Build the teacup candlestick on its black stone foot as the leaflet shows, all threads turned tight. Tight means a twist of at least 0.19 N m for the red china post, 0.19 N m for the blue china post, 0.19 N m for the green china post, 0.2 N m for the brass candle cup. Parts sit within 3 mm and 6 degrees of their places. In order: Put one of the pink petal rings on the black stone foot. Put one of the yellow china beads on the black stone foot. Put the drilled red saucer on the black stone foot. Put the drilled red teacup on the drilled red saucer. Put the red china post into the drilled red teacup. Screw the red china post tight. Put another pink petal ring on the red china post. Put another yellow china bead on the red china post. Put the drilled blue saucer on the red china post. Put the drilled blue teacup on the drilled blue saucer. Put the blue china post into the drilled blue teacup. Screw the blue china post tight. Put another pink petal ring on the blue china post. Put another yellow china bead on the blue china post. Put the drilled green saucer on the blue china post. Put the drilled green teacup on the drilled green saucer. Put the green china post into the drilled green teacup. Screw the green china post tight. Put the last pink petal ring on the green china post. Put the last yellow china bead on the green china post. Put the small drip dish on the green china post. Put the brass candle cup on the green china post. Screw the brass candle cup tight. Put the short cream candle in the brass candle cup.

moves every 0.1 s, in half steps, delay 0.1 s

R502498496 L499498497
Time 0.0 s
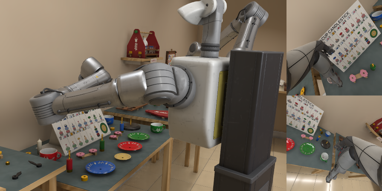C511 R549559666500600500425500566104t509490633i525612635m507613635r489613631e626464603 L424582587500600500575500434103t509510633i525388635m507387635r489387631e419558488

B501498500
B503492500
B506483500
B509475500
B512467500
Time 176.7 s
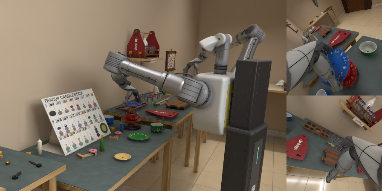C511 R589559778500600500424500565104t509490633i525612635m507613635r489613631e669482705 L485603712506600500434504425103t508517628i525380630m507377627r489380627e464528611

L499498497t495475504
Lt495475504
Lt495475504
Lt495475504
Lt495475504
L501494498t495475504r501511503
L502488496t495476504
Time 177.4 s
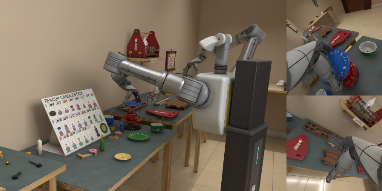C511 R589559778500600500424500565104t509490633i525612635m507613635r489613631e669482705 L485603712506600500434504425103t508517628i525380630m507377627r489380627e464528611

L502488496t495475504
Lt495475504m501505501
L501496498t495475504
Lt495476504
Lt495476504
L501500498t495476504
Lt495476504
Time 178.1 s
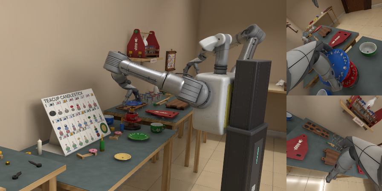C511 R589559778500600500424500565104t509490633i525612635m507613635r489613631e669482705 L485601712506600500434504425103t508517628i525380630m507377627r489380627e464528611

L501504498t494476504
L501506498t494476504
L501508498t494476504
L502508496t494476504
L500510496t494476504
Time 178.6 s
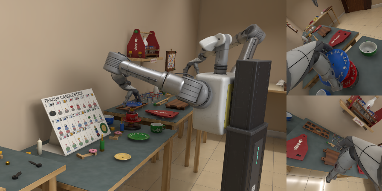C511 R589559778500600500424500565104t509490633i525612635m507613635r489613631e669482705 L486603712506600500434504425103t508517628i525380630m507377627r489380627e464529611

L499510497t494476504
L501508498t494476504
L501508498t494476504r502511504
L500508496t494476504
L500508496t494476504r502512504
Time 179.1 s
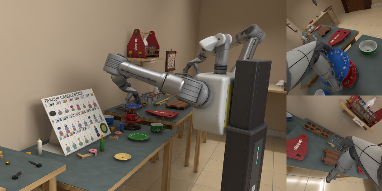C511 R589559778500600500424500565104t509490633i525612635m507613635r489613631e669482705 L486606712506600500434504425103t508517628i525380630m507377627r489380628e464531612

L500506496t494476504r501511503
L501502498t494476504r501510503
Lt494476504
Lt494476504
Lt495479504i498518505m500504501r501509503
Lt497491502i499508502m500502500r501504501
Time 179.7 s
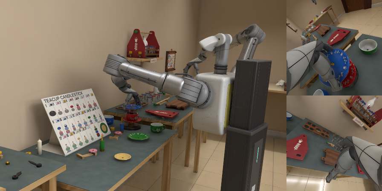C511 R589559778500600500424500565104t509490633i525612635m507613635r489613631e669482705 L486608712506600500434504425103t508517628i525381630m507377627r489380628e463531612

Lt500501500i500499500m500499500r500500499
Lr500499500
Li500499499m500499499r500499500
Lt500500499r500499500
Lt500502499i500499498m500498497r500499498
Lt499508498i499493495m500494495r500494495
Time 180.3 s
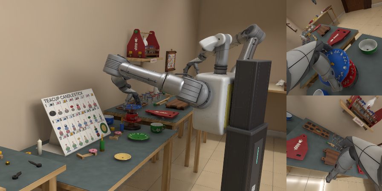C511 R589559778500600500424500565104t509490633i525612635m507613635r489613631e669482705 L486608712506600500434504425103t508519628i526378629m507375626r489378628e463532612

Lt499513492i499489491m500490493r500493494
Lt499509494i499491494m500492496r500492493
Lt499506496r500493494
L500486496t499507496i500499500m500500501r500496496
L500468496m500502502e504482500
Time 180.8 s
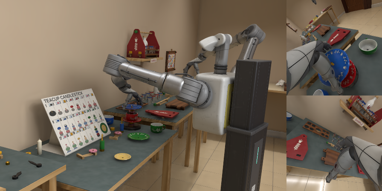C511 R589559778500600500424500565104t509490633i525612635m507613635r489613631e669482705 L486608712506600500434504425103t507526626i525367621m507365619r489369619e463532612

L498450499500494500500e508468497
L496438500500486500500e508460493
L491446500500484500500e508462493
L485466503502484501500e506474496
L471490508499480502500
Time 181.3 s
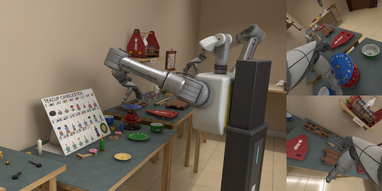C511 R590559778500600500424500565104t509490633i525612635m507613635r489613631e669482705 L485596712506600501440504420103t506531622i525367621m507367621r489367617e465523609

L457508514499476502500
L439522523501472503500
L423536528501468503500
L412544531498464504500e509524539
L408548534500462504500e513526545
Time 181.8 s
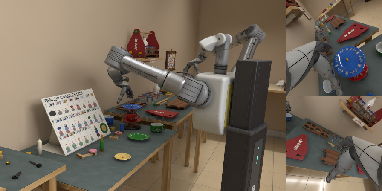C511 R589559778500600500424500565104t509490633i525612635m507613635r489613631e669482706 L471599717504600501460503409103t506531622i525367621m507367621r489367617e466523612

L411548533500462504500e514532548
L414548532500464504500e516540548
L428552526500466504500e516540548
L446558517500468504500e518532543
L469554509500474504500
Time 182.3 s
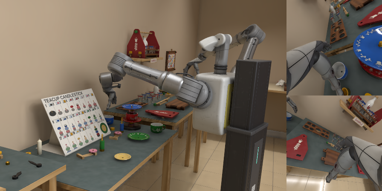C511 R589559778500600500424500565104t509490633i525612635m507613635r489613631e669482705 L449613726502600500492500400103t506531622i525367621m507367621r489367617e469531623

L487542503500482504500
L498526499501490503500
hold
hold
hold
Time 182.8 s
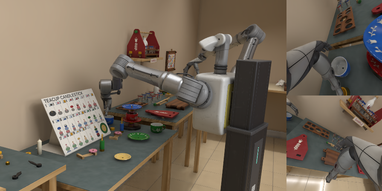C511 R589559778500600500424500565104t509490633i525612635m507613635r489613631e669482705 L444622728500600500506500400103t506531622i525367621m507367621r489367617e472534628

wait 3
L504500497
L504500497500498500500
hold
L501496498
hold
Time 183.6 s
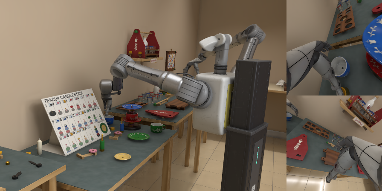C511 R589559778500600500424500565104t509490633i525612635m507613635r489613631e669482705 L445623728500600500507500400103t506531622i525367621m507367621r489367617e473533629

hold
Lt500497502i500504504m500502502r499504502
Lt501491506i501511509m500507506r498530508
Lt502484509i501514511m500514511r498574491
Lt502482508i501515509m500517511r501581462
Lt502487505i500512506m500514508r503555452
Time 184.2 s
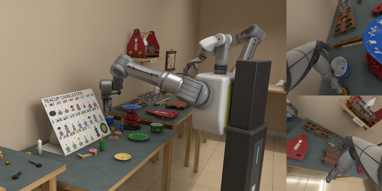C511 R589559778500600500424500565104t509490633i525612635m507613635r489613631e669482705 L445622728500600500507500400103t507523628i526376629m507374627r486402624e473533629

Li500507503
Lr501503488
Lr500501493
L502498496500502500500t500498501i500503501m500503500r500500495
L502496496499508502500t500495501i500502500m500502500r500500496
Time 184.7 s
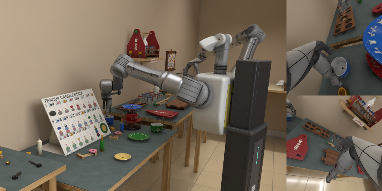C511 R589559778500600500424500565104t509490633i525612635m507613635r489613631e669482705 L445622728500600500507500400103t509509633i526387635m507387635r489457575e473533629

L501494498498514504500t500498501i500499500m500501500
L501492498497522505500t500499500i500501500m500501500
L502490496497528505500
L502488496497532505500
L502488496497532505500m500501500
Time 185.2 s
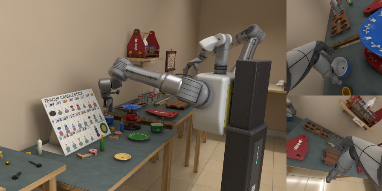C511 R589559778500600500424500565104t509490633i525612635m507613635r489613631e669482705 L445621728497600498492498400100t509507634i526390635m507390635r489457572e470538627

L502490496497526505500
L502492496498518504500
L502494496498514504500
L501498498498512504500e510512516
L503500499499514502500
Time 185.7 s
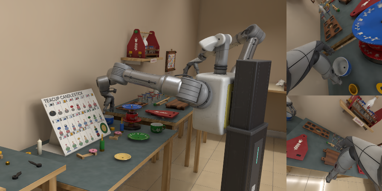C511 R589559778500600500424500565104t509490633i525612635m507613635r489613631e669482705 L444619728492600497470495405100t509507634i526391636m507391635r489457572e470543628

L502502496498518504500
L502506496499526506500
L504506497501530507500
L503508495499530506500
L503506495499528506500
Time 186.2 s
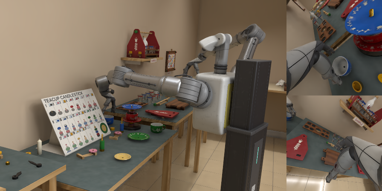C511 R589559778500600500424500565104t509490633i525612635m507613635r489613631e669482705 L445621728487599499452492412100t509507634i526391636m507391635r489457572e472548631

L504504497499522506500
L502502496500514504500
hold
hold
hold
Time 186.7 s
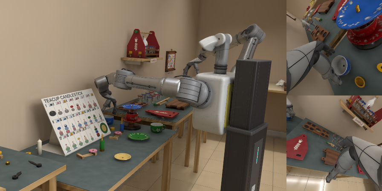C511 R589559778500600500424500565104t509490633i525612635m507613635r489613631e669482705 L445622728483598500439490422100t509507634i526391636m507391635r489457572e474552634

hold
L502506496t500499500m500501500
L502514496t501496500i500504500m500505500
L502522496t501495500i500505500m500505500
L502524496t501495500m500505500e511514514
L502524496t501495500i500504500m500505500
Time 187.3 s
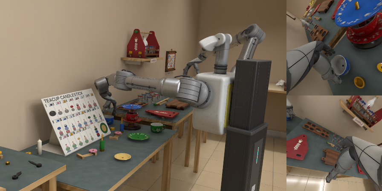C511 R589559778500600500424500565104t509490633i525612635m507613635r489613631e669482705 L445625728483598500439490422092t510503634i525395636m507395635r489457572e474553634

L502516496t501495500i500504500m500505500
L502508496t501495500i500504500m500505500
L500502496t501495500i500504500m500505500
Lt501495500i500504500m500505500
Lt500501500i500504500m500505500
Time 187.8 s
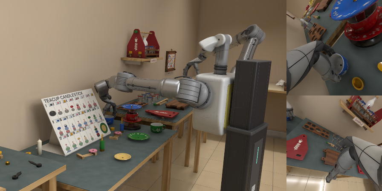C511 R589559778500600500424500565104t509490633i525612635m507613635r489613631e669482705 L444629728483599500439490422078t511496634i525400636m507402635r489457572e476555636

Lt500502500i500504500m500505500
Li500504500m501500500
Li500504500m500499500
Li500504500
Lt500495500i500501500m500502500
Lt501485500i500505500m500507499r500499497
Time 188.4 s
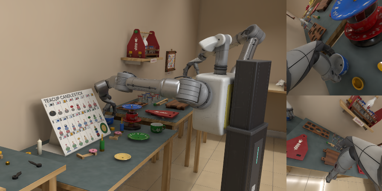C511 R589559778500600500424500565104t509490633i525612635m507613635r489613631e669482705 L445629728483599500439490422075t511497634i526407636m507405635r489457572e476555636

Lt501477500i499509500m500511499r500500497
Lt501476499i499512500m500511499r500500497
Lt501476498i499514499m500513498r500500497
Lt501476498r500500497
L503492495t501476498r500500497
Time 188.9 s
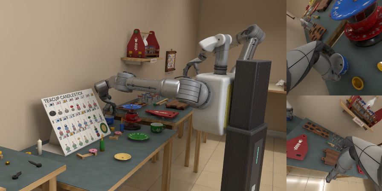C511 R589559778500600500424500565104t509490633i525612635m507613635r489613631e669482705 L444629728483599500439490422070t511493634i526407636m507407635r489456567e476555636

L503478495500496500500t501476498r500500497
L502462496500486500500t501476498r500499497
L503452499500474500500t501476498r500499497
L503446499502466501500t501476498r500499497
L504444497502462501500t501476498r500499498
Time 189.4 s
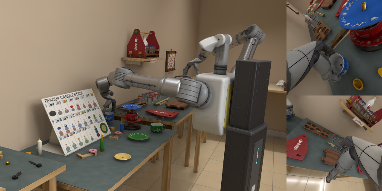C511 R589559778500600500424500565104t509490633i525612635m507613635r489613631e669482705 L445622728483598498450489414070t511494634i526407635m507408635r489455563e473549632

L504444497501462498500t501476498e501434489
L504446497501462498500t501476498r500498499
L503448499500462500500t501476498
L504450500500462500500t501476498
L504450500500462500500t501476498
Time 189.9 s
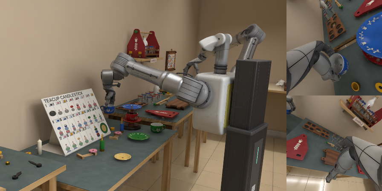C511 R589559778500600500424500565104t509490633i525612635m507613635r489613631e669482705 L445609728485599492482490402070t511494634i526407635m507408635r489453560e473531628

L505452498500462500500t501476498
L507454499500460500500t501476498e541442521
L509456500500460500500t501476498
L510460503500462500500t501476498
L511466501500464500500t501476498
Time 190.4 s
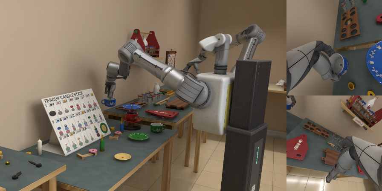C511 R589559778500600500424500565104t509490633i525612635m507613635r489613631e669482705 L447597729489599487518490402070t511494634i526407635m507408635r489453560e481514631

L509472500499468502500t501476498
L509478500501474503500t501476498e527482518
L511486501502478501500t500476498e514494512
L509490500500482500500t500476498e508502511
L509492500500484500500t500476498e506504510
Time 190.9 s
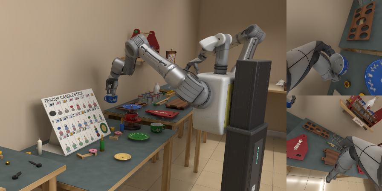C511 R589559778500600500424500565104t509490633i525612635m507613635r489613631e669482705 L449592730492599485542490410070t511494634i526407635m507408635r489453560e490506635

L511494501500482500500t500476498e503508508
L513494500500480500500t500476498e501510507
L514494498500480500500t500476498e499510506
L513494496500478500500t500476498e500508504
L514494494500478500500t500476498e504504506
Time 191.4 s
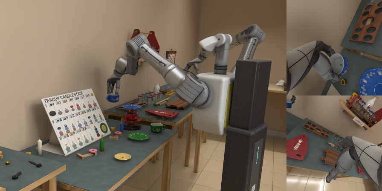C511 R589559778500600500424500565104t509490633i525612635m507613635r489613631e669482705 L452591730495599484557490419070t511494634i526407635m507408635r489453560e491506636

L516492490500476500500t500476498e509498509
L518490487500474500500t500476498e506498505
L522490480500470500500t500476498e507494504
L525488473500466500500t500476498
L529484461500462500500t500476498e517474497
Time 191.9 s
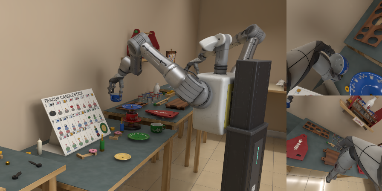C511 R589559778500600500424500565104t509490633i525612635m507613635r489613631e669482705 L457589727499599483576490436070t511494634i526407635m507408635r489453560e493504636

L531482448500462500500t500476498e507474486
L534480443500462500500t500476498e508472484
L539482446498462499500t500476498e521470490
L547480457498462499500t500476498e530470502
L557482468498466499500t500476498e536476509
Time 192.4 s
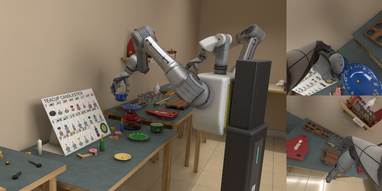C511 R589559778500600500424500565104t509490633i525612635m507613635r489613631e669482705 L466585715505599484593490466070t511494634i526407635m507408635r489453560e497495632

L563488483498468499500t500476498e539484520
L564496494498468499500t500476498e543496531
L555502501498470499500t500476498
L539510502498476499500t500476498
L524516501500478500500t500476498
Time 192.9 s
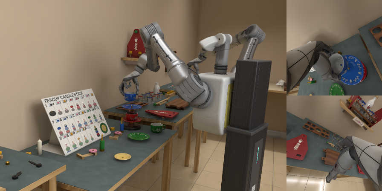C511 R590559778500600500424500565104t509490633i525612635m507613635r489613631e669482705 L481584713509599486599490494070t511494634i526407635m507408635r489453560e507490636

L516522499500476500500t500476498
L510524498500478500500t500476498
L505522498500482500500t500476498
L502514496500488500500t500476498
Lt500476498
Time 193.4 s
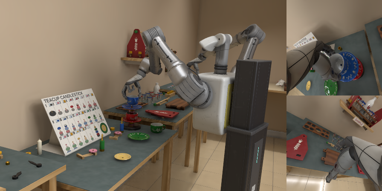C511 R589559778500600500424500565104t509490633i525612635m507613635r489613631e669482705 L485590713511599488599490513070t511494634i526407635m507408635r489453560e510495642

Lt500476498
Lt500476498
Lt500476498
L498498499t500476498
L497500501t500476498
L497504501t500476498
L498506499t500476498
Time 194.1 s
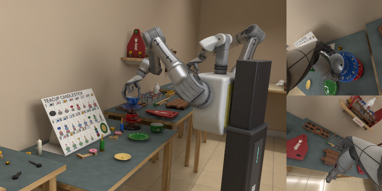C511 R589559778500600500424500565104t509490633i525612635m507613635r489613631e669482705 L484591714511599488599490514070t511494634i526407635m507408635r489453560e510496643

L499508497t500476498
L502508496t500476498
L502508496t500476498
L499506497t500476498
L499506497t500476498
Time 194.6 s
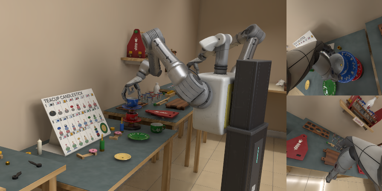C511 R589559778500600500424500565104t509490633i525612635m507613635r489613631e669482705 L484593714511599488599490514070t511494634i526407635m507408635r489453560e510497644

L499506497t500476498
L501508498t500476498
L501508498t500476498e504508509
L500504496t500476498e505506507
Lt500476498m500512499
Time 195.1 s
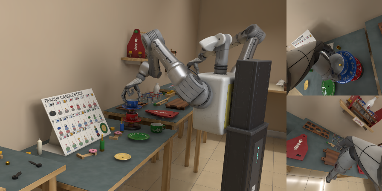C511 R589559778500600500424500565104t509490633i525612635m507613635r489613631e669482705 L484596714511599488599490514070t511494634i526407635m507408635r489453560e510498645

Lt500476498
Lt500476498
Lt500476498
L501498498500502500500t500476498
L501498498500508500500t500476498
L501496498501516498500t500476498
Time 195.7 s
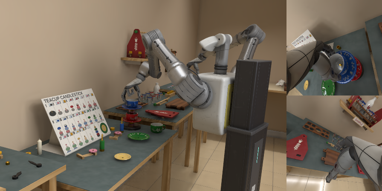C511 R589559778500600500424500565104t509490633i525612635m507613635r489613631e669482705 L484596714511599488599490513070t511494634i526407635m507408635r489453560e510498645

L501496498501522498500t500476498
L501496498500530500500t500476498
L501496498502536501500t500476498
L501496498503538499500t500476498
L501496498501538498500t500476498e487488482
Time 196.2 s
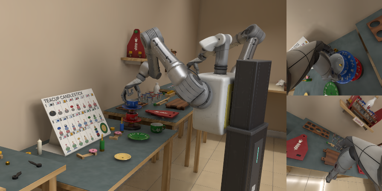C511 R589559778500600500424500565104t509490633i525612635m507613635r489613631e669482705 L484596714508599485599490490070t511494634i526407635m507408635r489453560e508496641

L501498498500540500500t500476498i498513499
L501498498502540501500t500476498
L501498498502540501500t500476498
L501496498501538498500t500476498
L502498496501538498500t500475498
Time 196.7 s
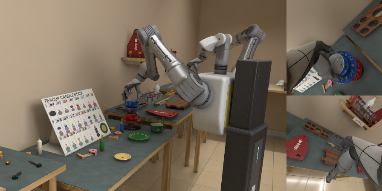C511 R589559778500600500424500565104t509490633i525612635m507613635r489613631e669482705 L484596714502599484589490456070t511494634i526408635m507408635r489453560e503492636

L501498498501540498500t500476498e479500480
L501498498500540500500t500476498
L503496499502540501500t499476498
L502498496503538499500t499475498e459512475
L502498496501538498500t499475498e448524471
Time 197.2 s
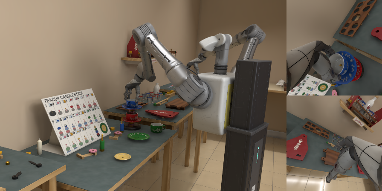C511 R589559778500600500424500565104t509490633i525612635m507613635r489613631e669482705 L484596714496599483567490426070t511494634i526408635m507408635r489453560e497492630

L501498498501540498500t499475498
L501498498501540498500t499475498
L501496498500538500500t499475498
L502496496500538500500t499475498
L502496496503540499500t499475498
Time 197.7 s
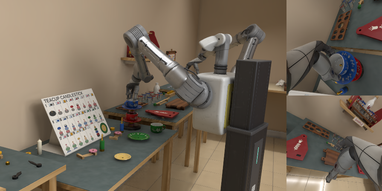C511 R589559778500600500424500565104t509490633i525612635m507613635r489613631e669482705 L484596715491599485537490407070t511494634i526408635m507408636r489453560e488495623

L502498496503540499500t499475498
L501498498501538498500t499475498
L501498498500538500500t499475498e496502498
L502496496500540500500t499475498
L504496497500540500500t499475498m500511498
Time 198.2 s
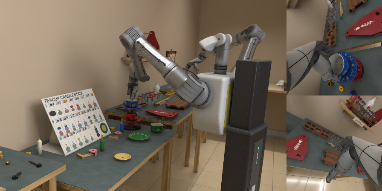C511 R589559778500600500424500565104t509490633i525612635m507613635r489613631e669482705 L484596715487599490501490401070t511494634i526408635m507408636r489453560e484497619

L502498496501540498500t499475498
L502498496500540500500t499475498
L502498496500540500500t499475498
L502498496500540500500t499475498
L502498496501540498500t499475498
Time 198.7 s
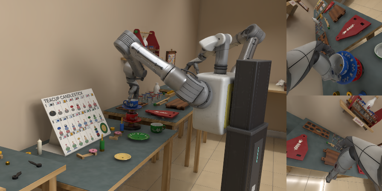C511 R589559778500600500424500565104t509490633i525612635m507613635r489613631e669482706 L484596715484599495465490407070t511494634i526408635m507408635r489453560e476505615

L502498496500540500500t499475498
L502498496500540500500t499475498
L502498496500540500500t499475498e484548505
L502498496501540498500t499475498
L502496496500540500500t499475498
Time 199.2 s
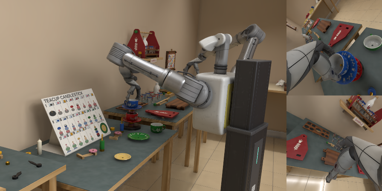C511 R589559778500600500424500565104t509490633i525612635m507613635r489613631e669482705 L485596715483599501434490425070t511494634i526408635m507408635r489453560e468519613

L502496496500540500500t499475498
L502498496500540500500t499475498
L502500496500538500500t499475498e502532523
L500498496500538500500t499475498
L502498496500540500500t499475498
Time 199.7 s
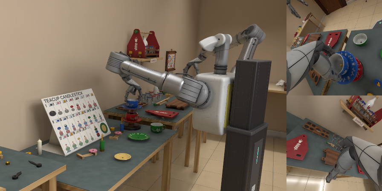C511 R589559778500600500424500565104t509490633i525612635m507613635r489613631e669482705 L485596714485599507412490454070t511494634i526408635m507408635r489453560e466529616

L500498496500540500500t499475498
L500498496500540500500t499475498e513520536
L502498496500540500500t499475498
L501498498500536500500t498475498
L499498497500528500500t498475498
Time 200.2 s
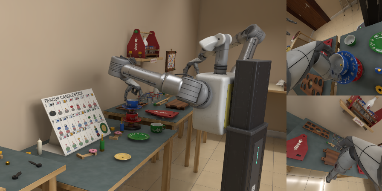C511 R589559778500600500424500565104t509490633i525612635m507613635r489613631e669482705 L485596714489599513401490489070t511494634i526408635m507408635r489453560e468534623

L500498496499518502500t498475498
L502498496499508502500t498475498
Lt498475498
Lt498475498
Lt498475498
